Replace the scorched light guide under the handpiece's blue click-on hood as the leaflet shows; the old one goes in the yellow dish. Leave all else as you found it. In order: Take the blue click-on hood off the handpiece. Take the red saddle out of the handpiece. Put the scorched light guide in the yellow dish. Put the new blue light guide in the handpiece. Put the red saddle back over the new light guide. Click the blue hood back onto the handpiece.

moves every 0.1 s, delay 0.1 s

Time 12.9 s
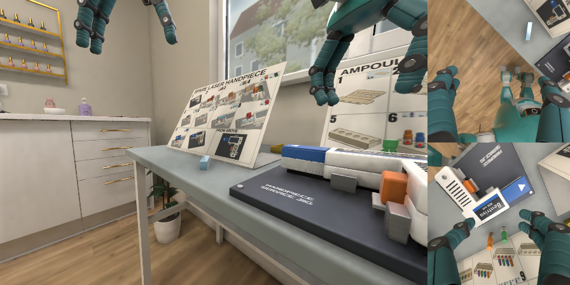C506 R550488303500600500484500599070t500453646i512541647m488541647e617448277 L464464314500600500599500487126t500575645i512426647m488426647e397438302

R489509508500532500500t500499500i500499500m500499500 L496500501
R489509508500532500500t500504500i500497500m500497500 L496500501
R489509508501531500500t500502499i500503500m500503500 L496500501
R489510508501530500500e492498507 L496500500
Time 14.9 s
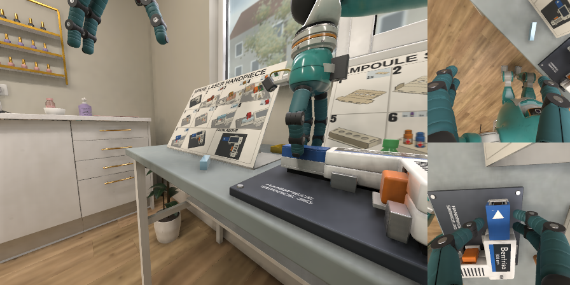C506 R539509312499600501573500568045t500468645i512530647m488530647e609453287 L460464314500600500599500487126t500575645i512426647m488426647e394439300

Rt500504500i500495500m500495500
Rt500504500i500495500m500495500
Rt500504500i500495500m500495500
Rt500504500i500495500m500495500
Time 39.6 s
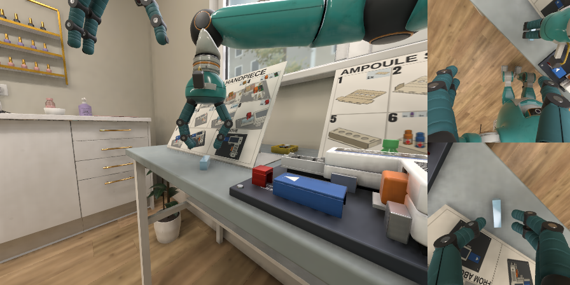C506 R494510332497600500400497507042t500470646i512529647m488529647e565458307 L460464314500600500599500487126t500575645i512426647m488426647e394439300

hold
R501501500t500505500i500496500m500495500
R502508499t500506500i500495500
R503515499500501500500t500506500i500495500m500495500
R502517499t500506500i500495500m500495500
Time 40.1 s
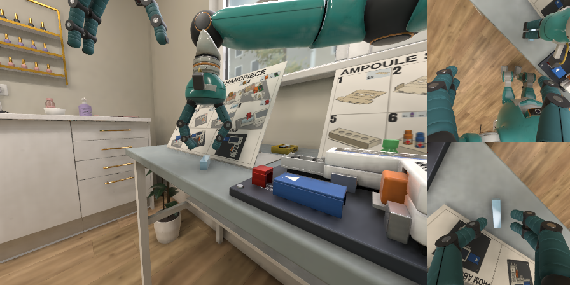C506 R494511332496600500400496507035t500474646i512526647m488526647e566459307 L460464314500600500599500487126t500575645i512426647m488426647e394439300

R501514500t500506500i500495500m500495500
R500510500t500506500i500495500m500495500
R500506500t500506500i500495500m500495500
Rt500506500i500495500m500495500
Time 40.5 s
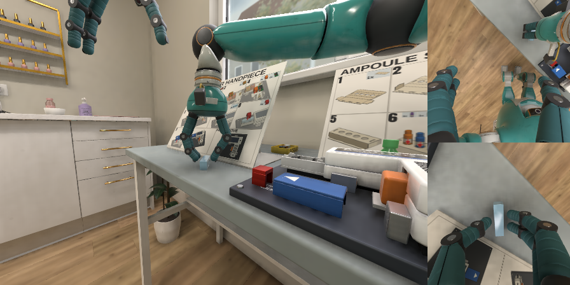C506 R495517332496600500400496508024t500480646i512521647m488521647e567462307 L460464314500600500599500487126t500575645i512426647m488426647e394439300

Rt500506500i500495500m500495500
Rt500506500i500495500m500494500
Rt500501500i500499500m500494500
Rt500506497i500496498m500496498
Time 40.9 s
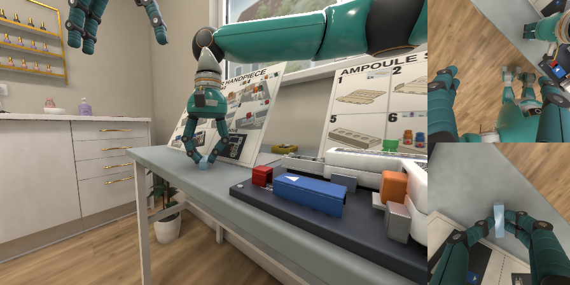C506 R495518332496600500400496508013t500486647i512516647m488516647e567463307 L460464314500600500599500487126t500575645i512426647m488426647e394439300

Rt500512494i500491496m500492496
R500501500t500517492i500488495m500489495
hold
hold
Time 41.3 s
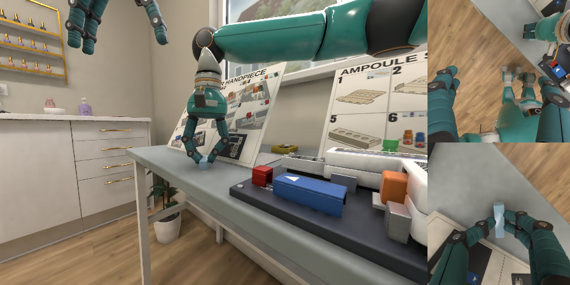C506 R495518332496600500400496508011t500487645i512515646m488515647e567463307 L460464314500600500599500487126t500575645i512426647m488426647e394439300

R500492500
R500482500
R501471500
R502465499500502500500
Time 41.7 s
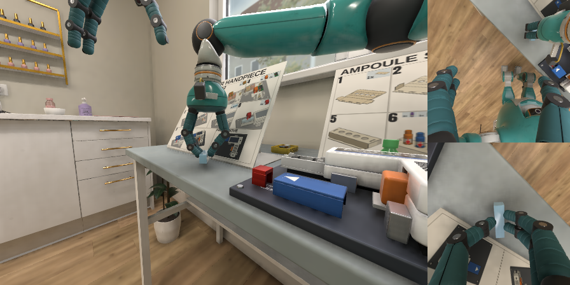C506 R495513332496600500400496508011t500487645i512515646m488515647e567461307 L460464314500600500599500487126t500575645i512426647m488426647e394439300

R507464498500509500500e504478496
R512468495499517500500e512478493
R517477493499524500500
R519487492500528500500
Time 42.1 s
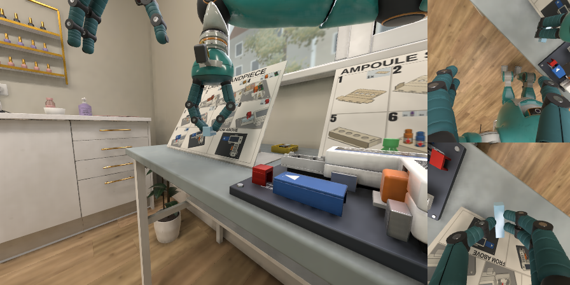C506 R498498330496600501403496525011t500487645i512515646m488515647e569452305 L460464314500600500599500487126t500575645i512426647m488426647e394439300

R520495491500531500500
R520497490500532500500
R521499490499532500500
R521500490499532500500e521492491
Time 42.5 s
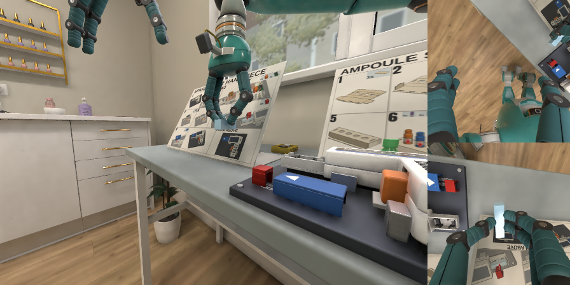C506 R507496326497600503425496566011t500487645i512515646m488515647e578449302 L460464314500600500599500487126t500575645i512426647m488426647e394439300

R521500491499532500500
R520499491500532500500
R520500490499532500500
R521500490499532500500
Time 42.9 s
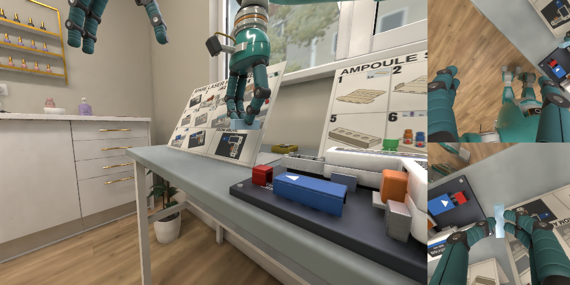C506 R516496322498600504464496593011t500487645i512515646m488515647e587446298 L460464314500600500599500487126t500575645i512426647m488426647e394439300

R521500491500532500500
R520499491500532500500e517492488
R520499491499532500500e517491487
R521500490499532500500e517494487
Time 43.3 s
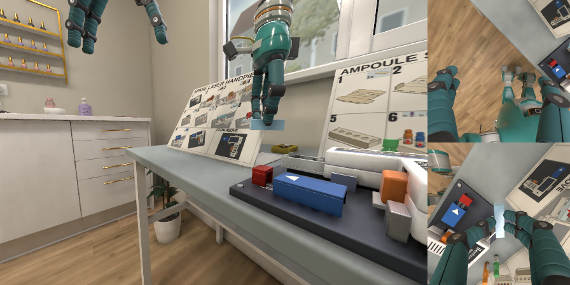C506 R525496318499600504511496599011t500487645i512515646m488515647e595444294 L460464314500600500599500487126t500575645i512426647m488426647e394439300

R521501490499532499500e517495487
R519501491500531500500
R518501492500529500500
R516503493499525500500m500488495
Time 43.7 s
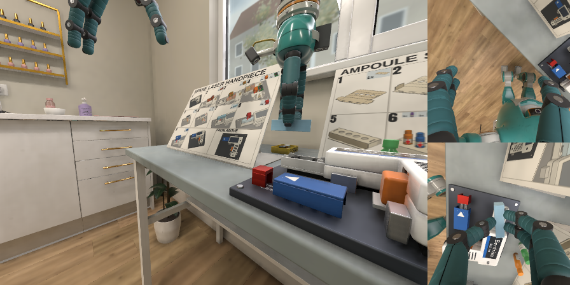C506 R534497314501600504555496583011t500487645i512515646m488515647e603442288 L460464314500600500599500487126t500575645i512426647m488426647e394439300

R511506495499517500500
R506509498500509499500
R502507499
R500502499500501500500
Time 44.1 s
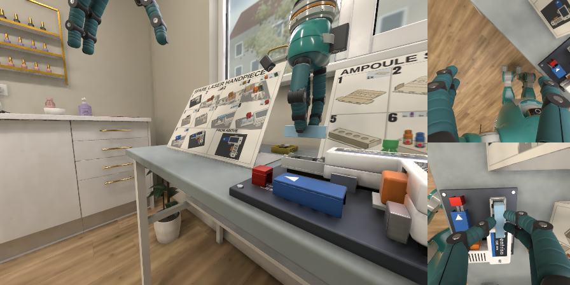C506 R538500312502600503572496569011t500487645i512515646m488515646e607443285 L460464314500600500599500487126t500575645i512426647m488426647e394439300

R500500500
hold
R500501500
R500506500498499501500
R500513500497499502500
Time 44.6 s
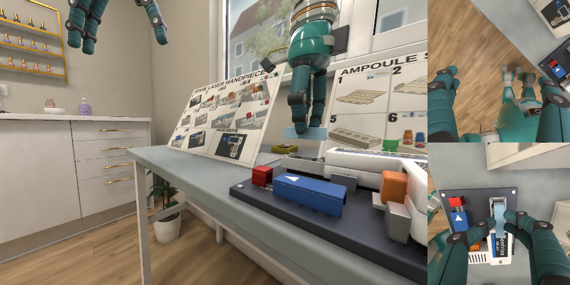C506 R538500312502600503572497569011t500487645i512515646m488515646e607443285 L460464314500600500599500487126t500575645i512426647m488426647e394439300

R501516500497500502500
R501516499
R501513499
R500509499
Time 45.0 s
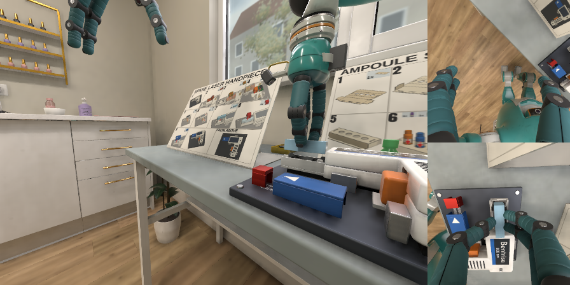C506 R538506312500600499572501569011t500487645i512515646m488515646e608447286 L460464314500600500599500487126t500575645i512426647m488426647e394439300

R501505499
R501503499
R501503499
R501504499e500498499
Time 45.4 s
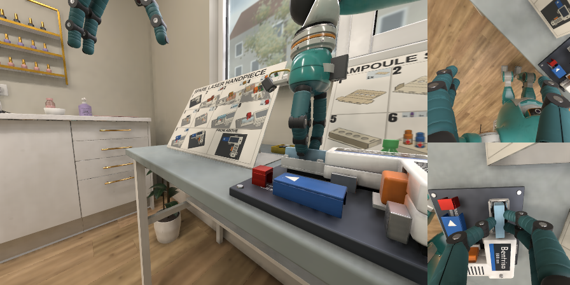C506 R539509312500600499572501569011t500487645i512515646m488515646e608448286 L460464314500600500599500487126t500575645i512426647m488426647e394439300

R500503499
hold
R500500500
hold
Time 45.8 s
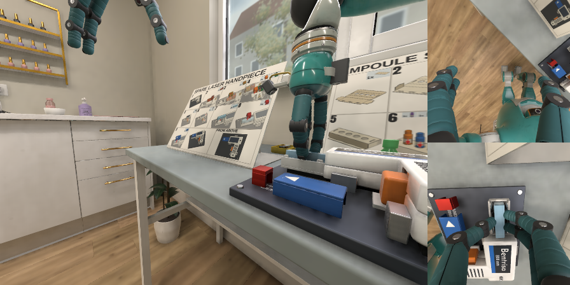C506 R539510311500600499572501569011t500487645i512515646m488515646e608448285 L460464314500600500599500487126t500575645i512426647m488426647e394439300

Rt500511496i500491497m500491497
Rt500504499i500497499m500497499
Rt500499500i500501500m500501500
Rt500498500i500502500m500502500
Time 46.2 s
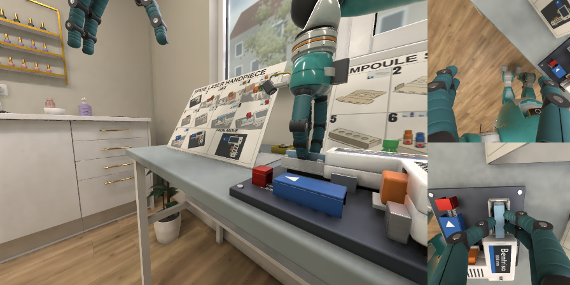C506 R539510311500600499572501569011t500487646i512515646m488515647e609448285 L460464314500600500599500487126t500575645i512426647m488426647e394439300

Rt500497500i500503500m500503500
Rt500496500i500504500m500504500
Rt500487499i500512500m500512500
Rt500487500i500512500m500512500
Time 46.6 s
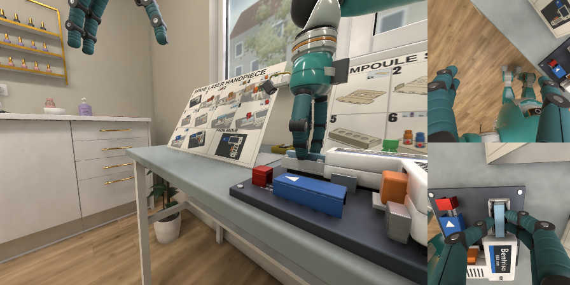C506 R539510311499600499572501569018t500484646i512519647m488518647e609448285 L460464314500600500599500487126t500575645i512426647m488426647e394439300

Rm500511500
Ri500503500m500504500
hold
Ri500499500m500499500
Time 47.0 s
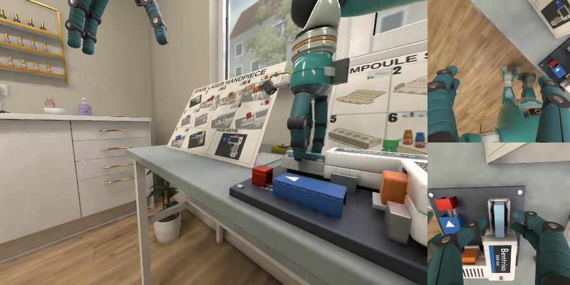C506 R539510311500600499572501569041t500471646i512529647m488530647e609448285 L460464314500600500599500487126t500575645i512426647m488426647e394439300

R500498500
R500489500
R498479499500499500500
R487476495501495500500
R474480490500490500500
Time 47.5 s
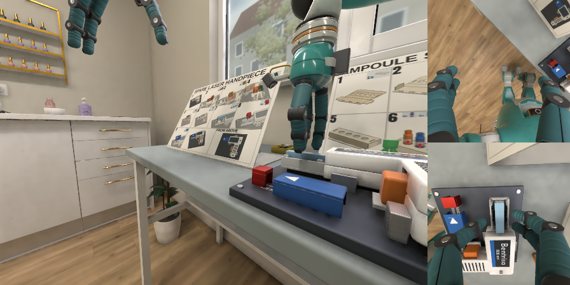C506 R539506311499600499572501570041t500471646i512529647m488529647e608446285 L460464314500600500599500487126t500575645i512426647m488426647e394439300

R464489485500486499500
R459497483500483499500
R461504484500484500500e468496518
R468509487500487501500e474499514
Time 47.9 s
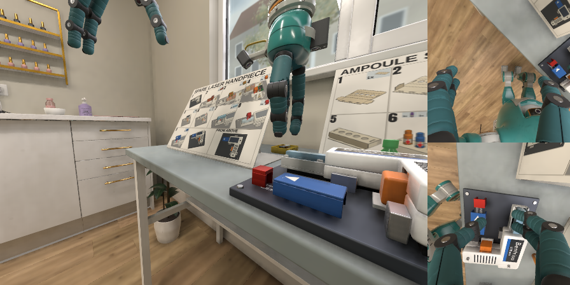C506 R525500305501600500557500582041t500471646i512529647m488529647e597442292 L460464314500600500599500487126t500575645i512426647m488426647e394439300

R482513492500493501500
R493513496
R499509499500499500500
hold
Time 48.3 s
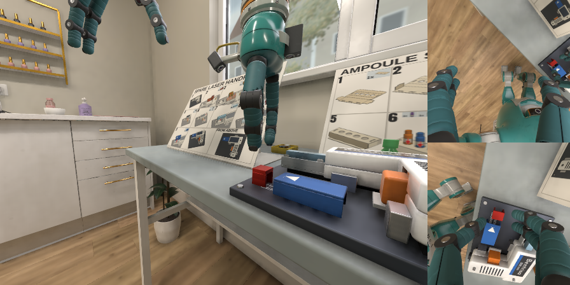C506 R516505302500600500546500589041t500471646i512529647m488529647e590443296 L460464314500600500599500487126t500575645i512426647m488426647e394439300

R500500500500500500500
hold
R500501500
R499507500500499500500
R499515500500498500500
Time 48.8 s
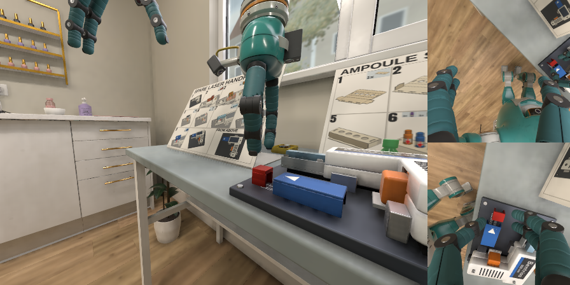C506 R515506302500600500546500589041t500471646i512529647m488529647e589444296 L460464314500600500599500487126t500575645i512426647m488426647e394439300

R499517500
R500515500
R500510500
R500506500
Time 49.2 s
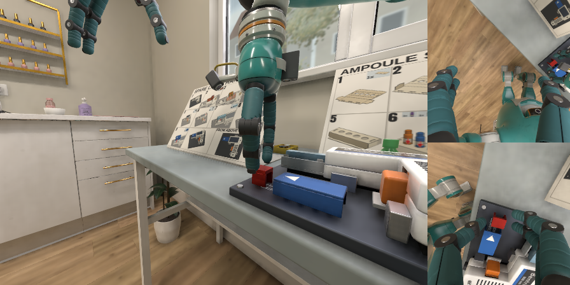C506 R515512302500600500544500590041t500471646i512529647m488529647e589447298 L460464314500600500599500487126t500575645i512426647m488426647e394439300

hold
hold
hold
Rt500509500m500494501
hold
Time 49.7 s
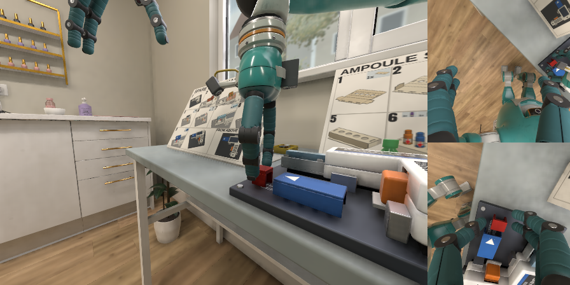C506 R515514302500600500544500590041t500471646i512529647m488529647e589448298 L460464314500600500599500487126t500575645i512426647m488426647e394439300

Rt500509500m500494501
Rt500506500m500493500
Rm500492499
Rm500492499
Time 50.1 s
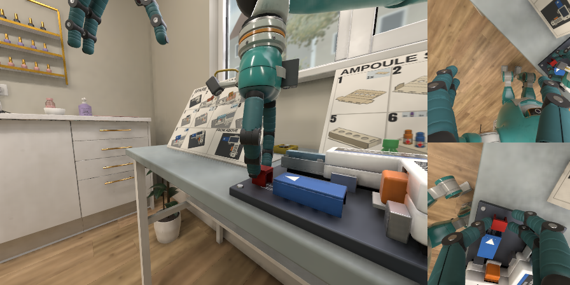C506 R515514302500600500544500590027t500481646i512529647m488521648e589448298 L460464314500600500599500487126t500575645i512426647m488426647e394439300

Rm500492498
Rt500503499m500491498
Rt500504498m500490497
Rt500506497m500490497
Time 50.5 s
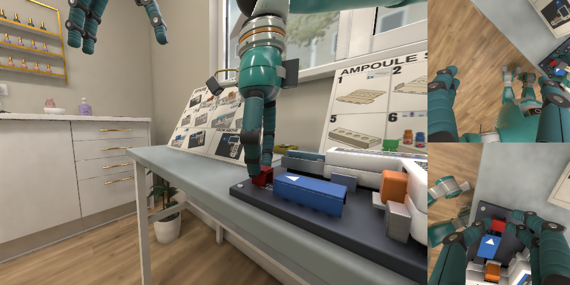C506 R515514302500600500544500590025t500481646i512529647m488517647e589448298 L460464314500600500599500487126t500575645i512426647m488426647e394439300

Rt500508496m500489496
Rt500509496
hold
R500496500
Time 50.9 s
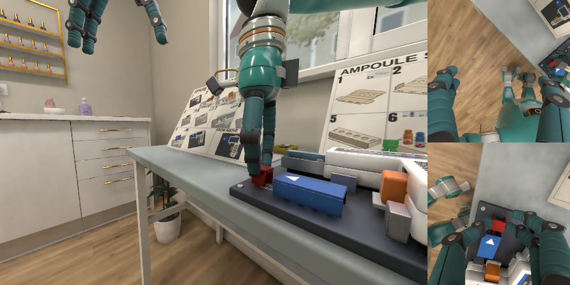C506 R515514302500600500544500590024t500482645i512529647m488517647e589448298 L460464314500600500599500487126t500575645i512426647m488426647e394439300

R500491500
R500485500
R502481501500500501500
R510476505499500503500
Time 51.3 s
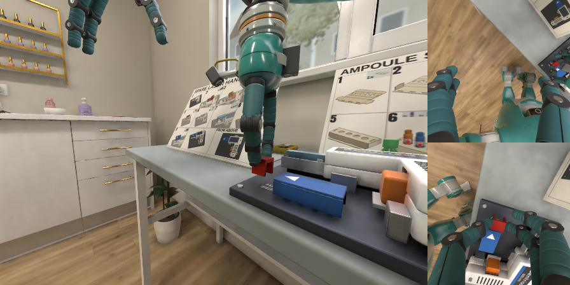C506 R515510302500600500544500590024t500482645i512529647m488517647e589446297 L460464314500600500599500487126t500575645i512426647m488426647e394439300

R520474511499501505500e526492483
R532482517498501507500e539500477
R540492520498501509500e545510473
R541499520497501509500e541513473
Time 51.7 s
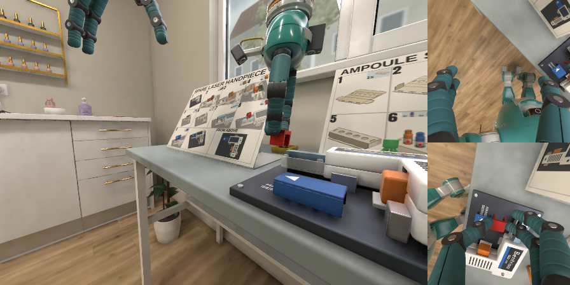C506 R525500307491600498545506589024t500482645i512529647m488517647e600444291 L460464314500600500599500487126t500575645i512426647m488426647e394439300

R536501518498501508500
R523504512499501505500
R511506507500501503500
R503504503500500501500
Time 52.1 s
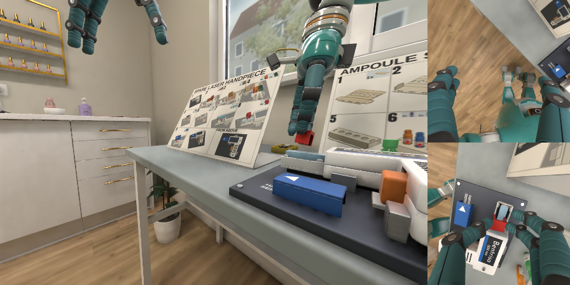C506 R538501313481598496545513588024t500482645i512529647m488517647e614449281 L460464314500600500599500487126t500575645i512426647m488426647e394439300

hold
hold
R500503499501499498500
R501506499502497496500
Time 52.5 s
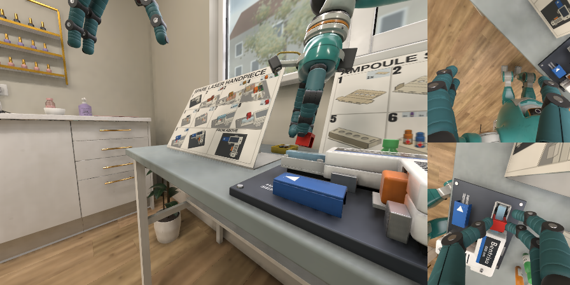C506 R538502314480598496545513588024t500482645i512529647m488517647e615450280 L460464314500600500599500487126t500575645i512426647m488426647e394439300

R501506499
R500503500
R499502499
R498501498
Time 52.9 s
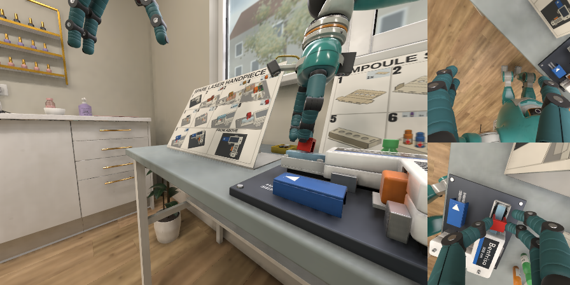C506 R539504313484599497543510590024t500482645i512529647m488517647e614450281 L460464314500600500599500487126t500575645i512426647m488426647e394439300

R498501498501500499500
R499502499502500498500
R499502499505500496500
R499502498507501495500
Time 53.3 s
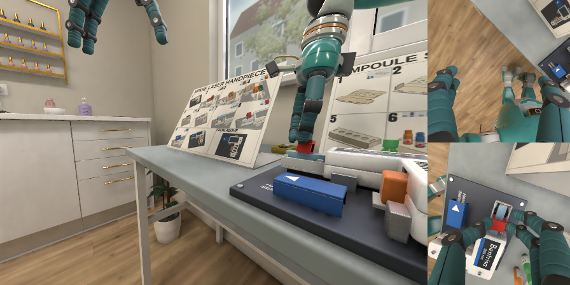C506 R538505313486599499543507590024t500482645i512529647m488517647e614450281 L460464314500600500599500487126t500575645i512426647m488426647e394439300

R499501498505501496500
hold
L500500500
hold
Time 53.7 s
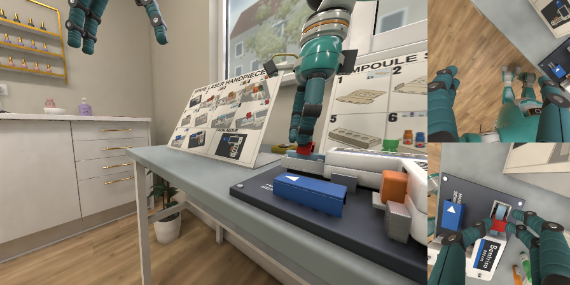C506 R538505312491599505544499590024t500482645i512529647m488517647e613449282 L460464314500600500599500487126t500575645i512426647m488426647e394439300

R500501500501500500500
R499504499503501498500
R499506498505501495500
R500504498
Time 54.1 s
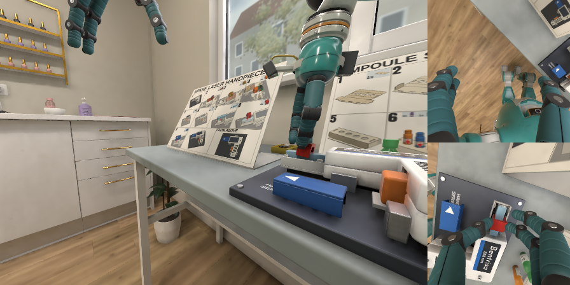C506 R538506312493599508545496589024t500482645i512529647m488517647e612449282 L460464314500600500599500487126t500575645i512426647m488426647e394439300

R501502498
R501502499499500498500
R499503501497500497500
R497505502495500495500
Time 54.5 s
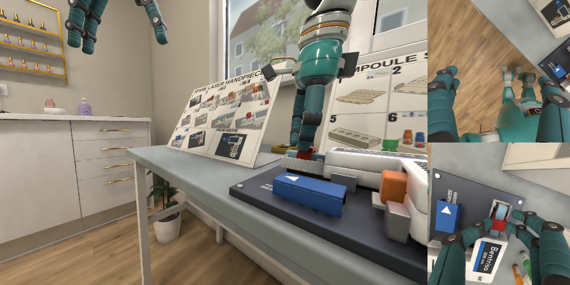C506 R538507312497599510545493589024t500482645i512529647m488517647e611448283 L460464314500600500599500487126t500575645i512426647m488426647e394439300

R497506503493500493500
R498503502495500495500
hold
hold
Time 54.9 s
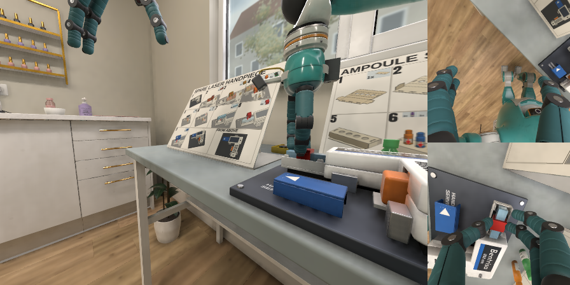C506 R537509313504600502544497589024t500482645i512529647m488518647e606449288 L460464314500600500599500487126t500575645i512426647m488426647e394439300

Rt500491500m500507500
R500501500t500493499m500506499
Rt500493499
Rt500490500m500507500
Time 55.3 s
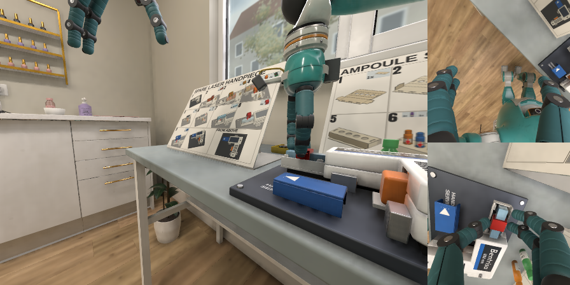C506 R537509313504600502544497589032t500476644i512529647m488522647e606449288 L460464314500600500599500487126t500575645i512426647m488426647e394439300

Rt500493501m500507500
Rt500496501
Rt500499501
hold
